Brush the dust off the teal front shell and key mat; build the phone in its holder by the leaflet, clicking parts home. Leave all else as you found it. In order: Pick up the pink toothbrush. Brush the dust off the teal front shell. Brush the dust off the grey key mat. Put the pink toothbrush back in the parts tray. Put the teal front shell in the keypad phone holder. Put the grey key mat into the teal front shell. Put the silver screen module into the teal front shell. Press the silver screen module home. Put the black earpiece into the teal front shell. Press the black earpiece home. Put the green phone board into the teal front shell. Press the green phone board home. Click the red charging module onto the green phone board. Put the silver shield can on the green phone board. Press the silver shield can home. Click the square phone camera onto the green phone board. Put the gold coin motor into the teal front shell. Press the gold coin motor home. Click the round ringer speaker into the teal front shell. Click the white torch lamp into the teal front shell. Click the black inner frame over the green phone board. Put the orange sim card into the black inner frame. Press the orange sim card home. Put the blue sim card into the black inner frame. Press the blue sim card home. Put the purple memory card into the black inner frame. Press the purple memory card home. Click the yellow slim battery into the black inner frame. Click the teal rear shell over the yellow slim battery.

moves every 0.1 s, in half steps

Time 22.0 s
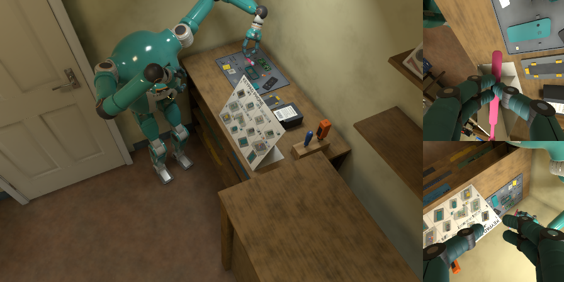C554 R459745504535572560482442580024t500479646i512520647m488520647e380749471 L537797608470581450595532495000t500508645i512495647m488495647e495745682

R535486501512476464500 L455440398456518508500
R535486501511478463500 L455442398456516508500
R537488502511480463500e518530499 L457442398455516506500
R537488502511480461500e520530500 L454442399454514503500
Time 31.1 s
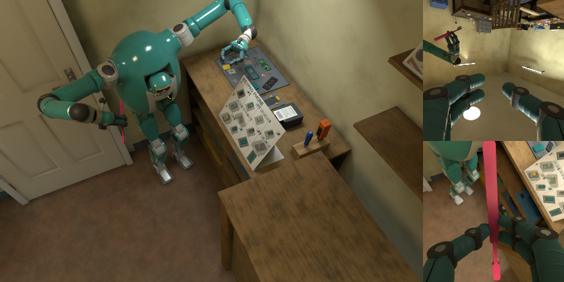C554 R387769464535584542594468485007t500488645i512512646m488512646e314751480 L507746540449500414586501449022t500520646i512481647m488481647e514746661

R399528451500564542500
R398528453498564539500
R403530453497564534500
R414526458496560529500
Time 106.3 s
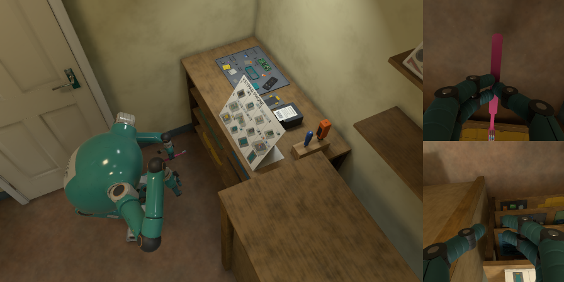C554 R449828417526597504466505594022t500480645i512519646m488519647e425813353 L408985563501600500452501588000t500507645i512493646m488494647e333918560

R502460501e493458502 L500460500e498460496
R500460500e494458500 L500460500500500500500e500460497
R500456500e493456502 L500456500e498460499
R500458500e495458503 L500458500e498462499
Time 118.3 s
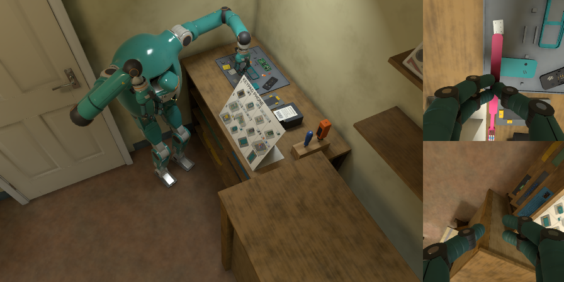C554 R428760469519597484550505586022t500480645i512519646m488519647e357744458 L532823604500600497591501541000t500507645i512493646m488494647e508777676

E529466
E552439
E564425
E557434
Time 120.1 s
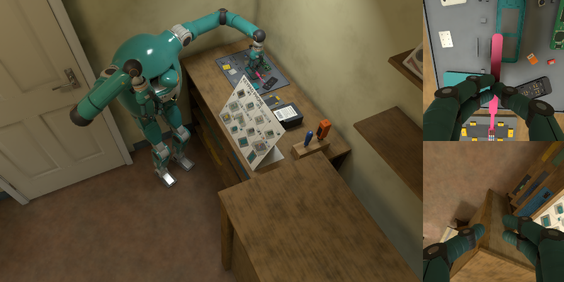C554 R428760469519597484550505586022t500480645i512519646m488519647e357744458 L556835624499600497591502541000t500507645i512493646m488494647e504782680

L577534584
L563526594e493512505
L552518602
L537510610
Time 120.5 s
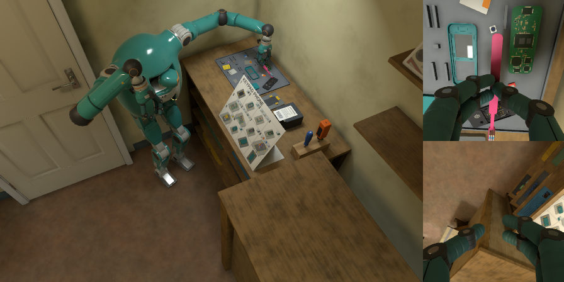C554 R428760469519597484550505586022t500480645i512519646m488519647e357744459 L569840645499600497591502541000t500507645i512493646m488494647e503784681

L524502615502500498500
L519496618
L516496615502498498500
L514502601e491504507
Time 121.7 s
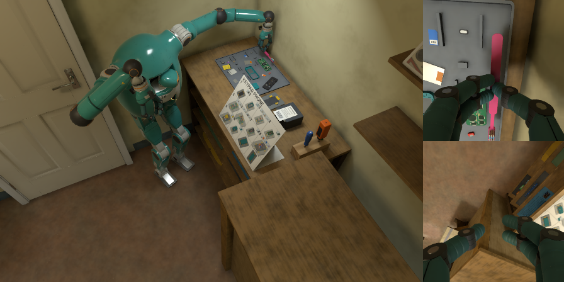C554 R428760469519597484550505586022t500480645i512519646m488519647e357744458 L575844681501600498591501542000t500507645i512493646m488494647e500784684

L502512500
L502520498502502500500
L502524498
L502526498
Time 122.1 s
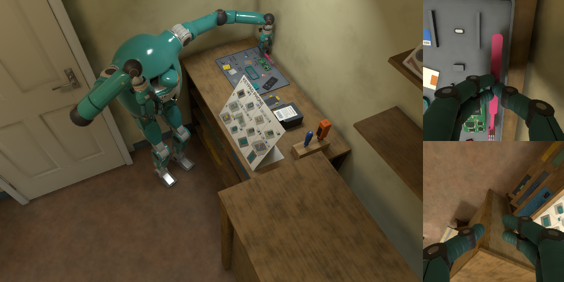C554 R428760469519597484550505586022t500480645i512519646m488519647e357744458 L575849681500600499591500541000t500507645i512493646m488494647e500786683

L502526500
L500526500
L500524500
L500518500
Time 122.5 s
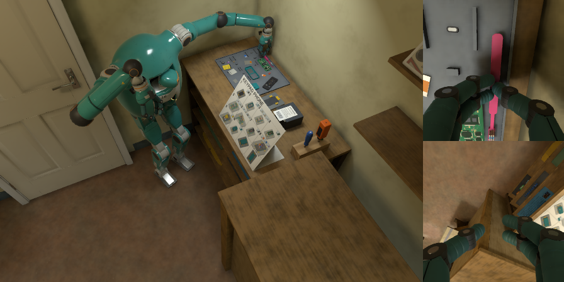C554 R428760469519597484550505586022t500480645i512519646m488519647e357744458 L575854681500600499591500541000t500507645i512493646m488494647e501789682

L500512500
L500506500
L500504500
Lt500497498i500502499m500503498
Lt500502499i500498499m500498499
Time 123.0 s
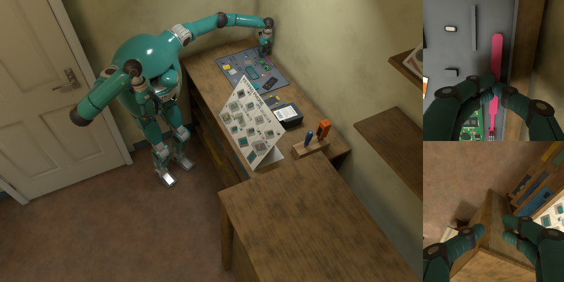C554 R428760469519597484550505586022t500480645i512519646m488519647e357744458 L575855681501600499591500541000t500507645i512493646m488494646e501790682

Lt500506500i500494500m500494500
Lt500507501
Lt500507502i500495501m500493501
L500500500t500506502m500497501
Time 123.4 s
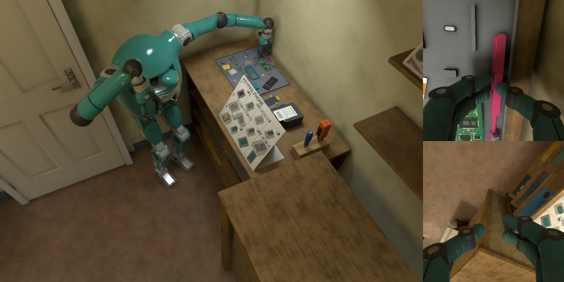C554 R428760469519597484550505586022t500480645i512519646m488519647e357744458 L575855681500600499591500541008t500513645i512488646m488487647e501790682

L500490500t500504501m500499500
L500480500
L500470500t500500499
L500464500t500498499
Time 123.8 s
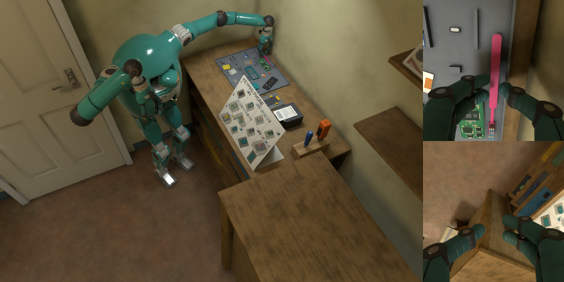C554 R428760469519597484550505586022t500480645i512519646m488519647e357744458 L575850681501600499591500541011t500516646i512487646m488487647e500788683

L500468500
L500480500
L500490500t500499500
hold
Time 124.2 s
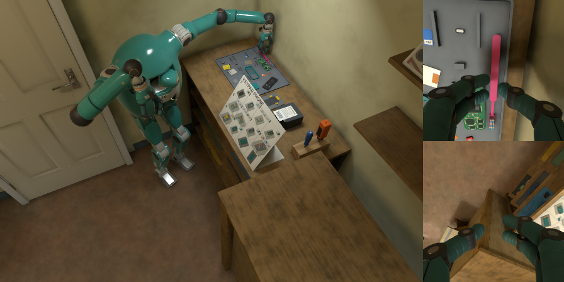C554 R428760469519597484550505586022t500480645i512519646m488519647e357744458 L575846681500600498591500541010t500514645i512487646m488487647e500785683

hold
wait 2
Le504478501
L502500502e502460500
Le504456501
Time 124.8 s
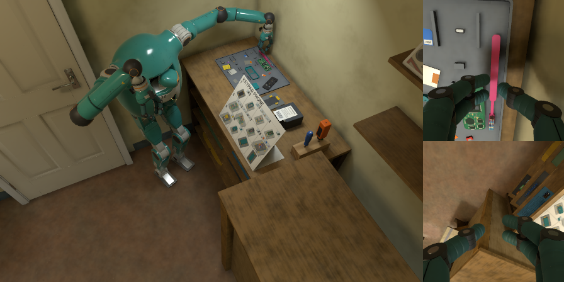C554 R428760469519597484550505586022t500480645i512519646m488519647e357744458 L576846681500600499591500541009t500514645i512487646m488487647e501780683

Le504458499
L500500500e505450495
Le507446495
hold
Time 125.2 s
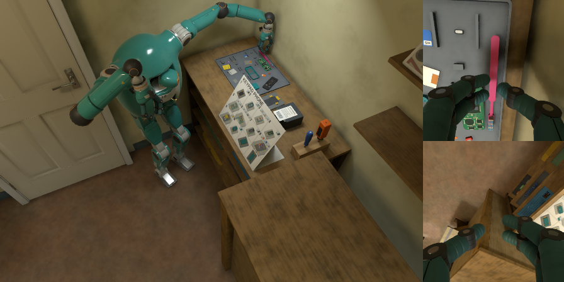C554 R428760469519597483550505586022t500480645i512519646m488519647e357744459 L576846681501600499591500541009t500514645i512487646m488487647e502773682

L498502500498500500500
hold
hold
L503488476t500506500i500494500m500495500
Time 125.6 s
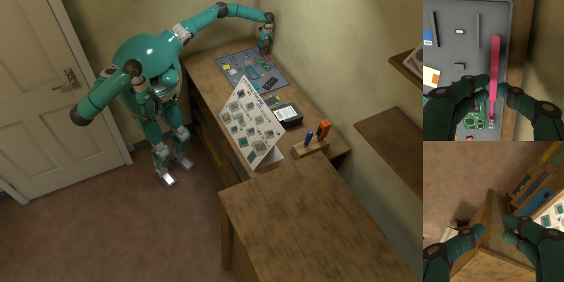C554 R428760469519597484550505586022t500480645i512519646m488519647e357744459 L575846681501600498591500541009t500514645i512487646m488487647e502773683

L504478446t500514500i500486500m500486500
L505488412t500516500i500484500m500484500
L498504387500502500500t500511500i500488500m500488500
L472508385
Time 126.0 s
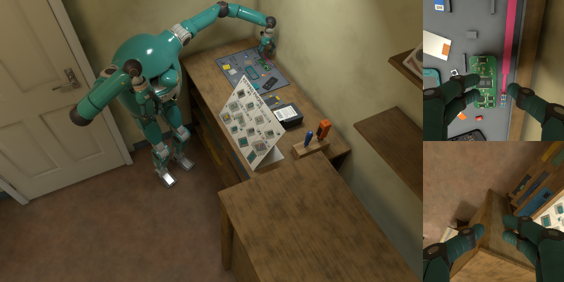C554 R428760469519597484550505586022t500480645i512519646m488519647e357744459 L576844663501600498592500540038t500528645i512473647m488473647e504771680

L440504400
L423502430e470478524
L421500458e460510539
L425498475500500502500e460524541
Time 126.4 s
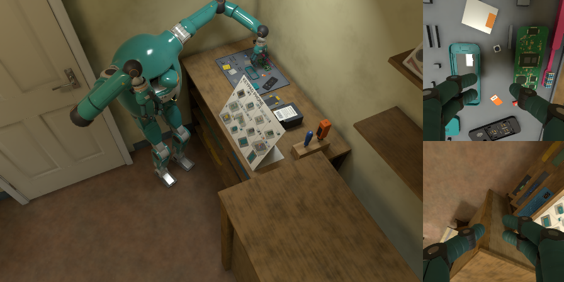C554 R428761469519597484550505586022t500480645i512519646m488519647e358744458 L561845647501600499592500540041t500530645i512471646m488471647e498767685

L440504479e470514528
L456520486
L473522492
hold
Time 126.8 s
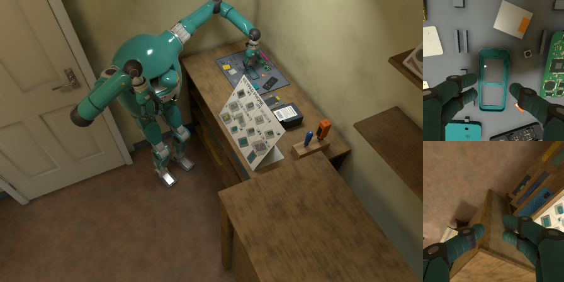C554 R428760469519597484550505586022t500480645i512519646m488519647e358744458 L551847643501600499592500540042t500530645i512471646m488471647e494770689

hold
hold
L500506500
L500512500
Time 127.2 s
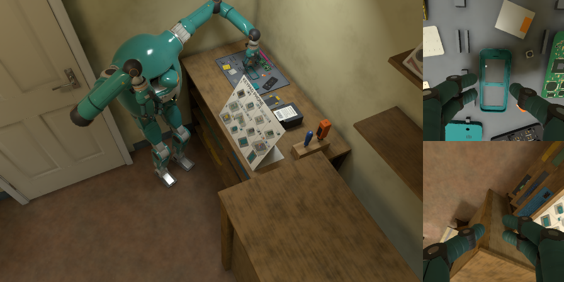C554 R428760469519597484550505586022t500480645i512519646m488519647e357744458 L550848644500600499592500540042t500530645i512471646m488471647e494770689

L500518500
L498522500
L498522500
L500522500
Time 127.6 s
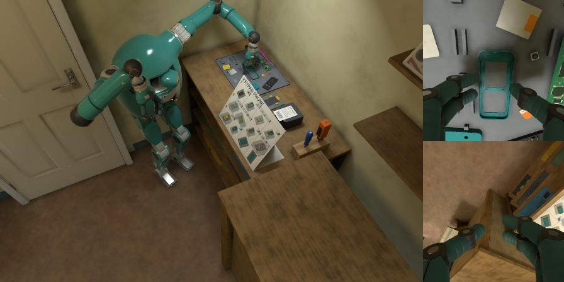C554 R428760469519597484550505586022t500480645i512519646m488519647e357744458 L550853643500600499592500540042t500530645i512471646m488471647e495770689

L500518500
L500512500
hold
hold
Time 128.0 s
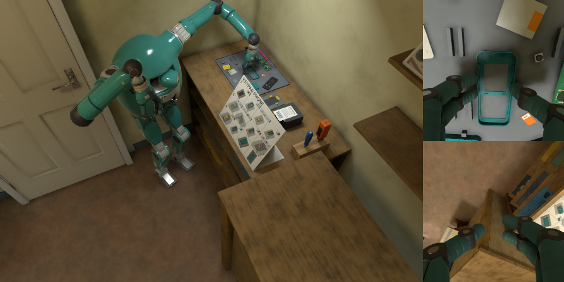C554 R428760469519597484550505586022t500480645i512519646m488519647e357744458 L550855643500600499592500540041t500530645i512471646m488471647e495771688

Lt500496500i500504500m500504500
Li500505500m500505500
Lt500496500m500505500
Lt500496500i500505500m500505500
L500502500t500501500i500505500m500505500
Li500505500m500505500
Lt500498500i500501500m500501500
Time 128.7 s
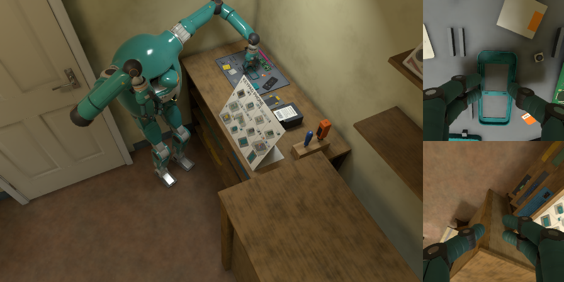C554 R428760469519597484550505586022t500480645i512519646m488519647e357744458 L550855643500600499592500540033t500528645i512477647m488477647e495771688

Lt500494499i500503499m500503499
Lt500493499m500503499
hold
Li500504499
L500498500
L500494500
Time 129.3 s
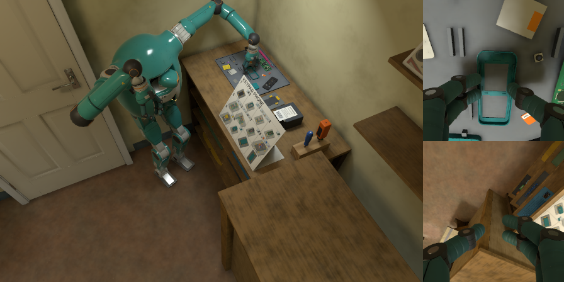C554 R428760469519597484550505586022t500480645i512519646m488519647e358744458 L550855643500600499592500540033t500526646i512476647m488476647e495770688

L500486500
L500482500
L500480500
L502480500
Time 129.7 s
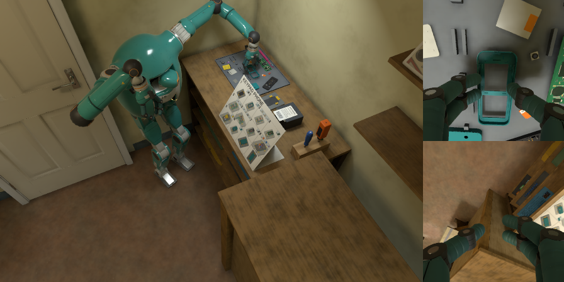C554 R428760469519597484550505586022t500480645i512519646m488519647e357744458 L550851643500600499592500540033t500526646i512476647m488476647e494770689

L500486500
L500492500
hold
L500498500
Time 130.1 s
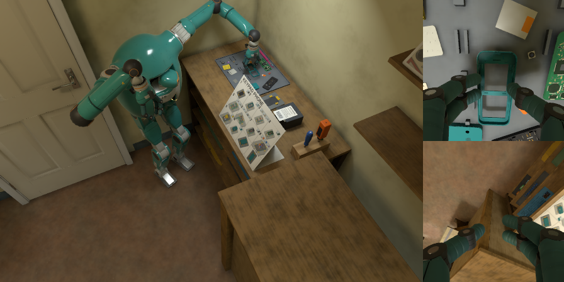C554 R428760469519597484550505586022t500480645i512519646m488519647e357744458 L550849644500600499592500540033t500526646i512476647m488476647e494770689

hold
hold
hold
Le500512502
